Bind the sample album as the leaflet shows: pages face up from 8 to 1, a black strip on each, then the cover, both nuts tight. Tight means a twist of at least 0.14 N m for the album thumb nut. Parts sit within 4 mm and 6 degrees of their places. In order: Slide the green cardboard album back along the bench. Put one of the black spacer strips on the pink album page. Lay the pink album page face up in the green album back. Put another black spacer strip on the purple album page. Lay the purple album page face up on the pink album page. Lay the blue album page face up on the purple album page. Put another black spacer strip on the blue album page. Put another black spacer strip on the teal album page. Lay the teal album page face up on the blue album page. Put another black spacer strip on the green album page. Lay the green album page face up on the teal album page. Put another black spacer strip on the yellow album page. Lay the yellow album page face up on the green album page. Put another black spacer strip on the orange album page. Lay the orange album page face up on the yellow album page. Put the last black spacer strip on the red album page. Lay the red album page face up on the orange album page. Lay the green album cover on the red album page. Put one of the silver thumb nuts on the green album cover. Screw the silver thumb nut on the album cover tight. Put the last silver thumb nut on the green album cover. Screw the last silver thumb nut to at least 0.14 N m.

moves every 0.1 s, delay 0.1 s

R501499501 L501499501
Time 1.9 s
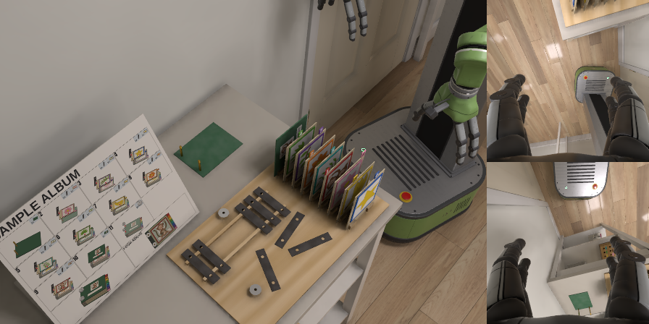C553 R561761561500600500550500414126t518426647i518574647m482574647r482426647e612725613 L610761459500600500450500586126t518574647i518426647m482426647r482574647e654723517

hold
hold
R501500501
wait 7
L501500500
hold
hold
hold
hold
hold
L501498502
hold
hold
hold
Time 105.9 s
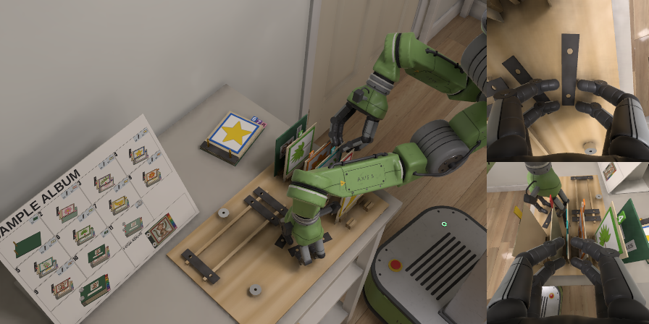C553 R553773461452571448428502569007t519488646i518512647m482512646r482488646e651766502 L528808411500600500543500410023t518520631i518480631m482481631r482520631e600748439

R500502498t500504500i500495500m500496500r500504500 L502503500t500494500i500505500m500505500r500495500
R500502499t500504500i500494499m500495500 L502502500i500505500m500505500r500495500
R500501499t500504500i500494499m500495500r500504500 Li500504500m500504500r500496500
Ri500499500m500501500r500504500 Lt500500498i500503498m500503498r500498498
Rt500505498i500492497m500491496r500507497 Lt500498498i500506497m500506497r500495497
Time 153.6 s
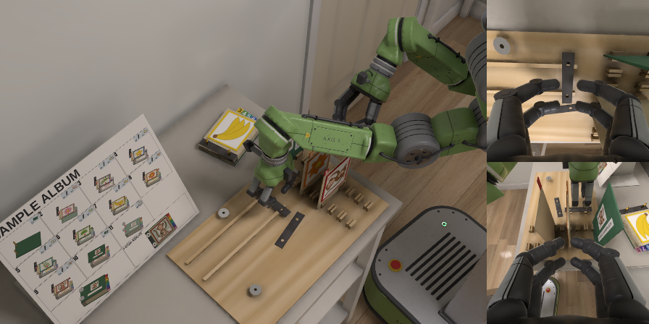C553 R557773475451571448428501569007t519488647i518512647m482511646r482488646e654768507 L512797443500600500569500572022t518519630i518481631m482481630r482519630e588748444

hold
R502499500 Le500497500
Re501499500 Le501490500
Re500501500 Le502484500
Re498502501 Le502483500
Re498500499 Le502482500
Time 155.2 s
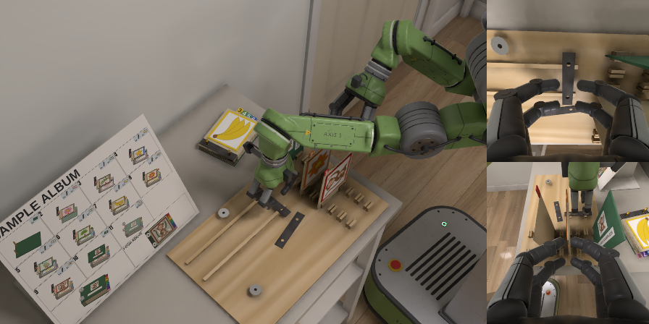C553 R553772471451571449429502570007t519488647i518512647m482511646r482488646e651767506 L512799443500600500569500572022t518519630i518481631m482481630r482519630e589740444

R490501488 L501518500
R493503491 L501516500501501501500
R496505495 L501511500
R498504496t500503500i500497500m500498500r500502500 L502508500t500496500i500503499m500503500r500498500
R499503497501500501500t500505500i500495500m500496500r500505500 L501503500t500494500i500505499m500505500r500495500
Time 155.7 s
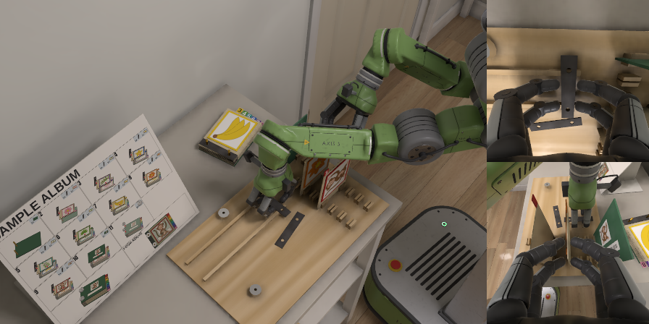C553 R548774466451571449429502570007t519488647i518512647m482511646r482488646e647764503 L512807443500600501570500571022t518519630i518481631m482481630r482519630e589745444

Rt500505500i500495500m500496500 Li500505500
Rt500505500i500495500m500495500r500505500 L501500500t500501500i500501500m500501500r500499500
Rt500506498i500492497m500492497r500508497 Lt500499498i500504498m500503498r500497498
Rt500518489i500474484m500474484r500525485 Lt500498498i500505497m500504497r500496497
Rt500529480i500460469m500460470r500538471 Lr500496498
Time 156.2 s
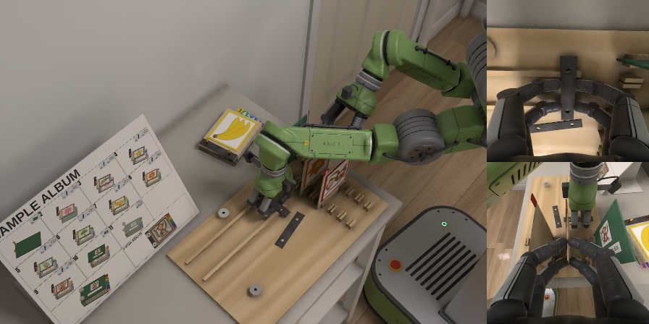C553 R548774465451571449429500570000t519493647i518507647m482508647r482494646e647764503 L512808443499600501570500571016t518516630i518484630m482484630r482516630e589745444

Rt500531477i500457464m500457465r500541466 L502500500m500505498r500495498
R502496500i500458465r500540467 L502498500t500497499i500506498r500494498
R502493501 L502494500t500496498i500507497m500506497r500493497
R503487501r500539468 L501487500m500507497
R505483503 L499480500500499500500i500507496
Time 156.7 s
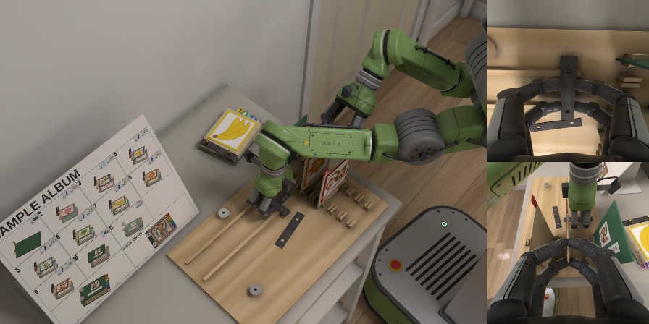C553 R548773466451571449429500570000t519495645i518506646m482507645r482496645e647764503 L512807443500600501570500571016t518516630i518484630m482484630r482516630e590745444

R513483512 L488476503500496500500
R522489522 L477474507499493500500
R529493529 L470473514499492499500
R531497532 L468472521500492500500
R530499534499501499500 L468471525500493500500
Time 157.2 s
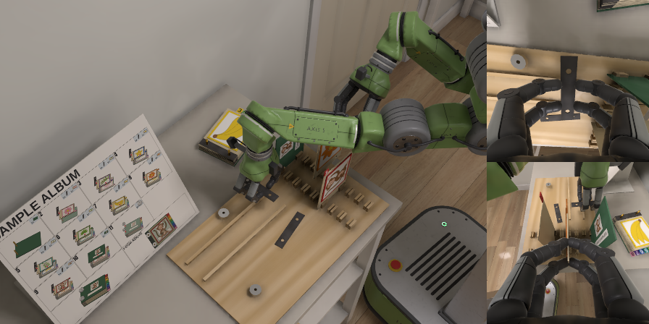C553 R558767476450571450429500570000t519495645i518506646m482506645r482495645e652768508 L500793448501600500562500579016t518516630i518484630m482484630r482516630e577735446

R527499536498502499500 L469470527500494500500
R519500538495503499500 L471470528500495501500e467478512
R509501540493505499500e506502510 L473472528500496501500e470485513
R498502543491508498500 L476475526500497501500e472487513
R490502545489510498500e499499511 L478477523500497501500e475489512
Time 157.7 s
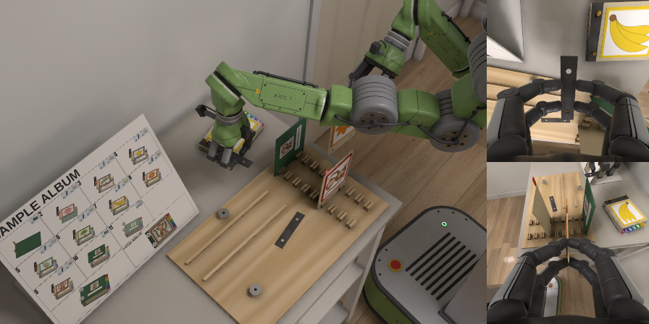C553 R566767494448567447433507574000t519495645i518506646m482506645r482495645e659771514 L486780461501600499555500583016t518516630i518484630m482484630r482516630e563727451

R484503544487511498500e498496518 L483480520e480489510
R481503541486512499500 L487483516500498501500
R479503535486513499500 L492489511
R478504528486513498500e499498507 L495492507e492497504
R476505519486513498500e497497505 L498495503e495502502
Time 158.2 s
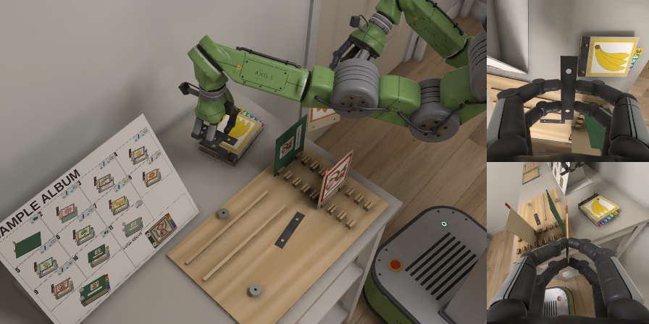C553 R556768515439556444450528582000t519495645i518506646m482506645r482495645e658769522 L478773470501600499552500585016t518516630i518484630m482484630r482516630e554720456

R474507511486513499500e498498503 L500497501e497503501
R472507502486513499500e498498500 Le498502500
R472508496486513498500
R471507491486513498500
R472509489486513499500
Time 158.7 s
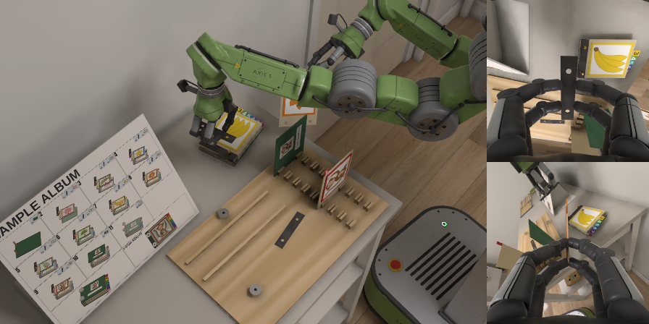C553 R539772518428543446472553580000t519495645i518506646m482506645r482495645e654767523 L477772470500600499553500585016t518516630i518484630m482484630r482516630e553721457

R473509488487513499500
R474508488487514499500
R476508489486514499500
R477508490486513499500
R479508491486513499500
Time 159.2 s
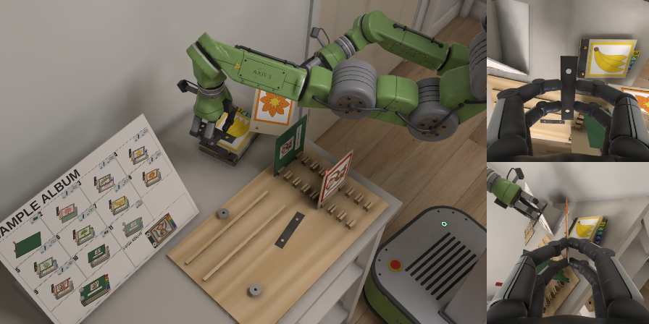C553 R526776513418534454489570570000t519495645i518506646m482506645r482495645e651766521 L477772470500600499553500585016t518516630i518484630m482484630r482516630e553721457

R481507492486513498500
R483508492486513498500
R483507493486513499500
R483508493486513499500
R484507493487513499500
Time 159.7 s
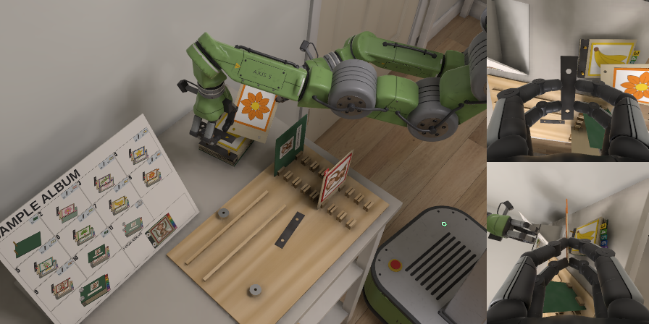C553 R515781511410526465505586551000t519495645i518506646m482506645r482495645e648764517 L477772470500600499553500585016t518516630i518484630m482484630r482516630e553721457

R485506493488511498500
R487505494489510499500
R490504495491509499500
R493503496493507499500
R495501497495505500500t500529479i500457464m500458465r500539469
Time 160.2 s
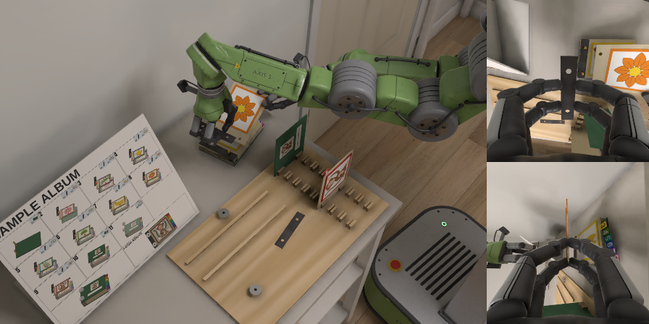C553 R508784509405523477515594531000t519495645i518506646m482506645r482495645e644762514 L477772470500600499553500585016t518516630i518484630m482484630r482516630e553721457

R497501498496503500500
R499500498498502500500
R500498499499501500500
hold
hold
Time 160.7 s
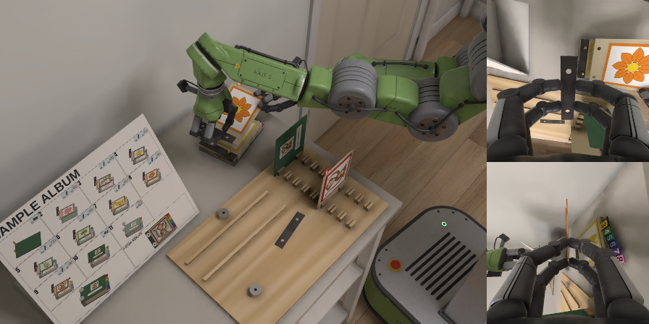C553 R506785508405522480516595526000t519495645i518506646m482506645r482495645e642760513 L477772470500600499553500585016t518516630i518484630m482484630r482516630e553721457

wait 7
R502498499
hold
hold
hold
R500500498 L502500500t500495497i500506497r500492496
R498502495501499501500 L501503501
R496504491 L501509502501499500500
R495504490501499501500 L501515504
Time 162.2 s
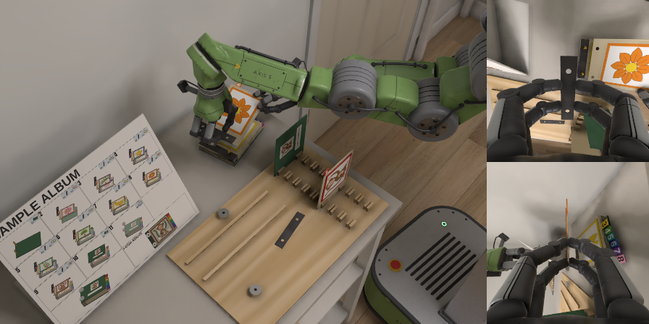C553 R505785507405522480516595527000t519495645i518506646m482506645r482495645e641760512 L477773470500600499552500585016t518516630i518484630m482484630r482516630e553721457

R495504490501499501500 L502523506
R497504492 L501528508
R500506495 L501531508
R501505498 L501530508
R502505500 L501525507
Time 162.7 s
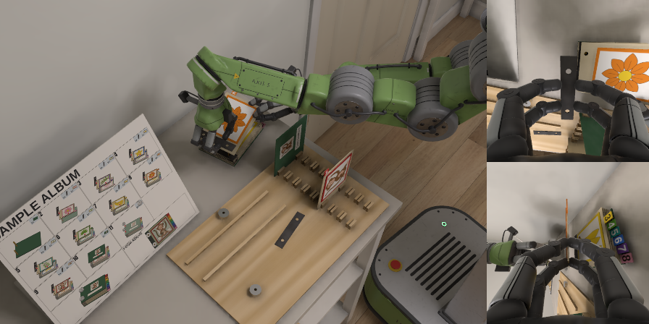C553 R502788503405521479515595528000t519495645i518506646m482506645r482495645e638757511 L477785474501600500552499586016t518516630i518484630m482484630r482516630e553727458

R502506500 L501519505501500501500
R502507500 L502512503
R502507500 L502506501
R503505500i500457463r500539470 L502501501
R503502500
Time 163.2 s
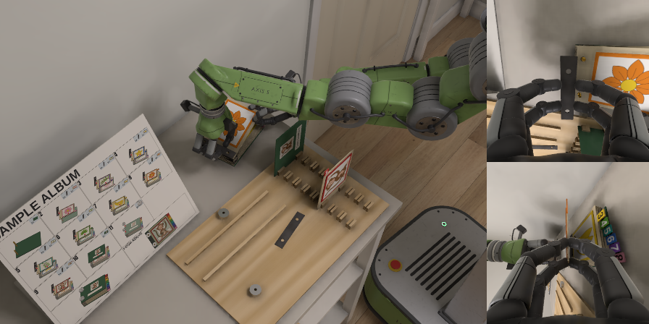C553 R502793503405521479515595528000t519495645i518506646m482506645r482495645e636755511 L477795476501600501552499586016t518516630i518484630m482484630r482516630e553731459

R502500499 L502499500
hold
hold
hold
Rt500516491i500475485m500476485r500522487 L502500501
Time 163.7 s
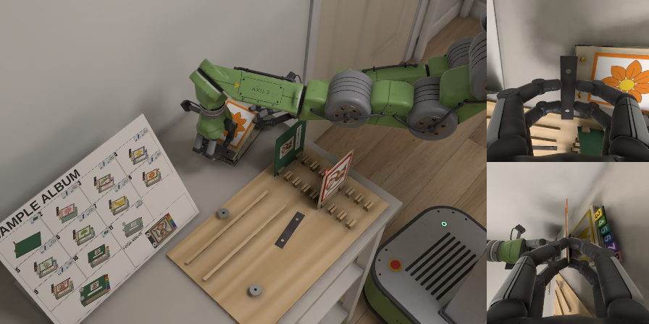C553 R502794503405521479515595528000t519495645i518506646m482506645r482495645e635755511 L477795476500600501552499586016t518516630i518484630m482484630r482516630e553731459

Rt500499500i500499500m500499500r500501500 L502501504
Ri500501500m500501500r500499500 L502503509499500500500
R502499499501500500500t500499500i500501500m500501500r500499500 L503505512
Rt500499499i500501499m500501499r500499499 L503507513499501500500
Rt500498499i500501499m500502499r500499499 L503507512
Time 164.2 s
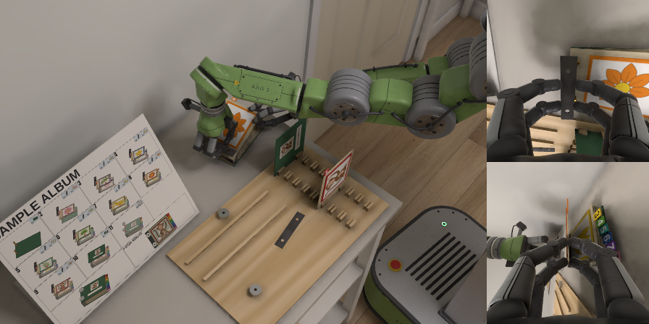C553 R502794503405521479515595528000t519493646i518509646m482509646r482492646e635755511 L477797480501600500552500586016t518516630i518484630m482484630r482516630e552731462

R502498500500500499500t500491500i500507500m500508500r500492500 L502505508
R502498500501500497500t500492501i500509500r500490501 L502506503
R502499499502501493500i500506500m500506501r500493501 L502505500500500501500
R503500499503502491500t500498501i500502500 L502503499
R503501501503503489500e499499497 L502503500
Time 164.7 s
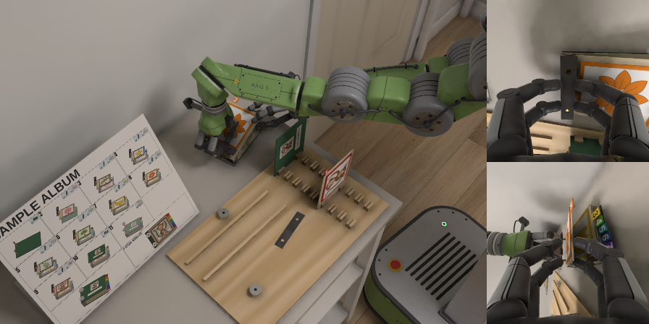C553 R502794503406528480521593530017t519484646i518517646m482516646r482483646e636755510 L477801483500600499552501585016t518516630i518484630m482484630r482516630e552732463

R505501503503503489500t500499501 L502503500
R509501504503504489500 L502504500
R516498504502503492500 L502503499
R521493505 L502503499t500496498i500506498m500506497r500493497
R523488503503498499500 L502503500t500498499i500503499m500503499r500497499
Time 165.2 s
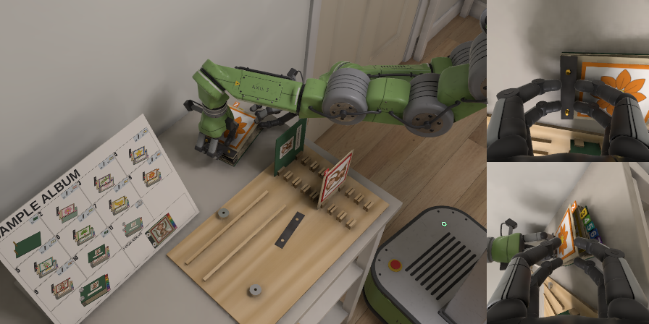C553 R507795504411544486538587532018t519483647i518517646m482517646r482483646e641759510 L477803483500600499552501585016t518516630i518484630m482484630r482516630e552733463

R523482500505495501500t500502499m500499500r500501500 L502501500t500501500i500499500m500499500r500501500
R524483496508490502500t500505500i500496501m500496501r500504501 L502500500
R524488493510487503500m500496500 Lt500503500i500498500m500498500r500503500
R525492491512485503500i500496500m500496500r500504500 L501495500i500497500m500497500
R525492490512484503500t500505498i500492497m500492497r500508497 L502489499i500498500
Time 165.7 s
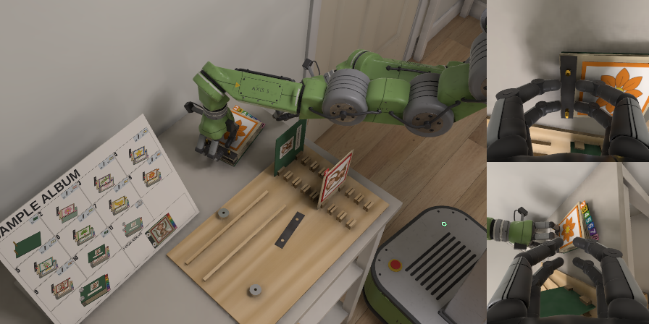C553 R519789503413544480530582548010t519488647i518514647m482514647r482486647e652767510 L478804483500600499552501585020t518518630i518482630m482482631r482518630e552733463

R525492490512484503500t499500500i500498500m500499500r500501500 L503482497500502500500
R524492491512484504500t500499500 L505479494500505500500t500501501
R525492491513484504500i500502501 L509482488500510500500e507503494
R525492490512484503500r500499500 L513489481500515500500e510511491
R524492488512484503500 L515494477500519499500
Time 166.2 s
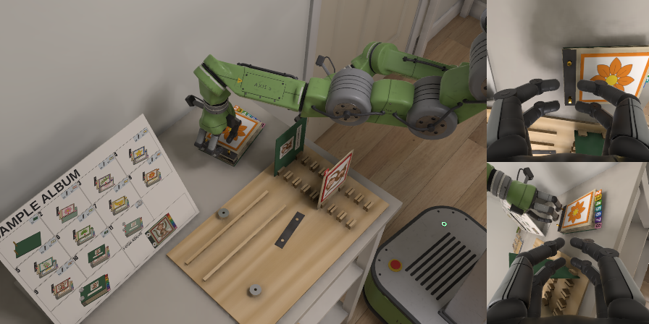C553 R531785498418546467510569571007t519488646i518512647m482512646r482488647e659771511 L480796479500600499561501579023t518520631i518481630m482481630r482519630e556734460

R523492487512484503500 L514496476500520499500
R522492486512484503500 L515497477500520499500
R522492485512484503500 L515497477500519500500
R522491483513484503500 L516497476500519500500
R521492482513484503500 L516497474500519499500
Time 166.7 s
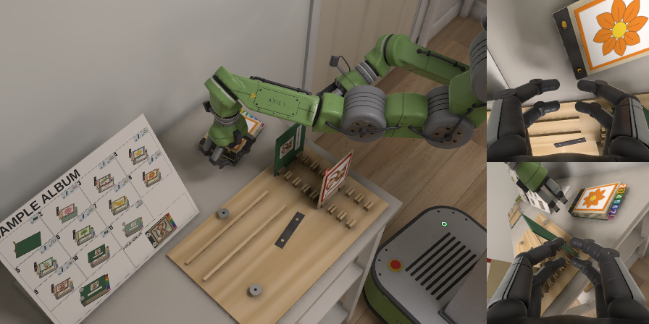C553 R543782491426551457486552584007t519488646i518512647m482512646r482488646e663772510 L486794467499600500584501554023t518520631i518481630m482481630r482519630e564740454

R520492481512484503500 L517498473499520499500
R520492480512484503500 L518500472499520499500
R520491479512484502500 L519501472500519500500
R520491478512484502500 L520501470500519500500
R520491478512484503500 L521502469500519499500
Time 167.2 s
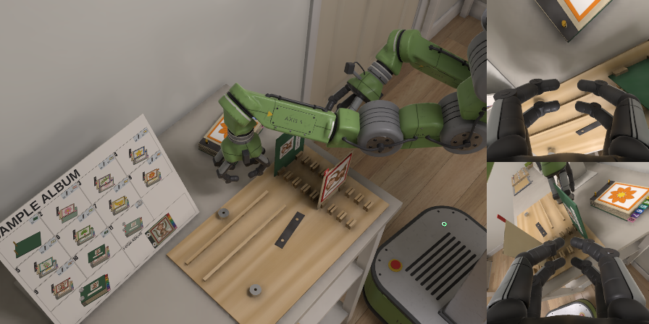C553 R552779482435557451463533587007t519488646i518512647m482512646r482488646e664773509 L494794454500600500597501524023t518520631i518481630m482481630r482519630e570744449

R520492478512485503500 L521503469500520499500e516512489
R519492478512485503500e495498494 L522503469500520499500e515514489
R518492479512485502500e493497493 L522503470500519499500
R516492481511486502500e493496493 L523503471500519500500
R514494483509488502500e494497493 L523503471500519500500
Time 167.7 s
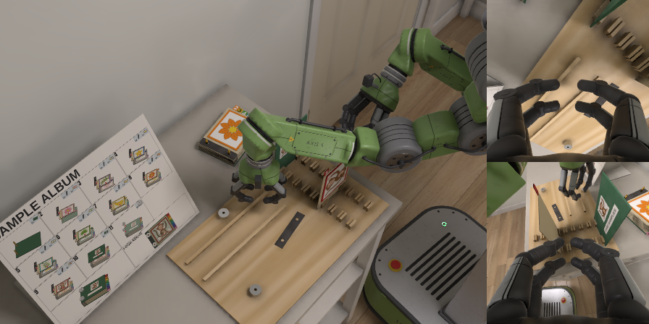C553 R562775471445566448440512579007t519488646i518512647m482512646r482488646e663772506 L504796438500600500599500489023t518520631i518481630m482481630r482519630e580751443

R512494486507491501500e495497494 L524503472499519499500
R509496490505494501500e495498495 L523503473500519499500
R506498495503496500500e497499497 L522503476500517499500
R503499498e498499498 L519502479500515500500
Re498499499 L515502484499511500500
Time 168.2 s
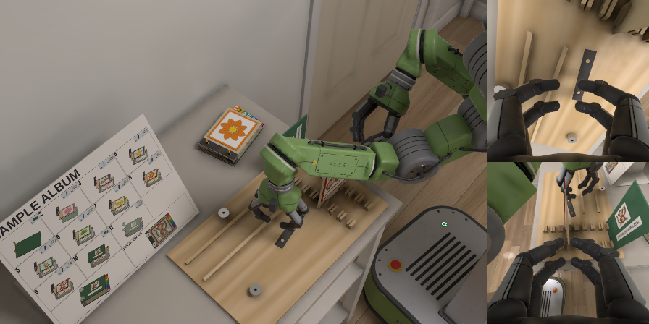C553 R567773465452571449429502570007t519488646i518512647m482512646r482488646e661771504 L517798423500600501589500455023t518520631i518481630m482481630r482519630e590757439

Re499500499 L511501489499508500500
Re499500499 L507500494500505499500
Re500500499 L503500497
Re500500499 L501499498
Re500500499
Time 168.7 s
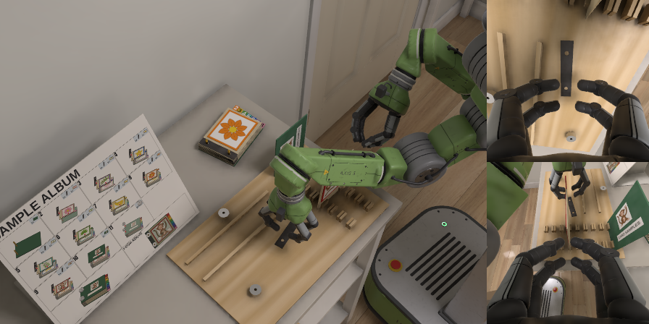C553 R567773465452571449429502570007t519488646i518512647m482512646r482488646e661771504 L520799419501600501584500445023t518520631i518481630m482481630r482519630e591758438

R502499499e500500499
Re500500499 L502499500
Re500500499
Re500500499
Re500500499
Re500500499
Re499500499
Re499500499
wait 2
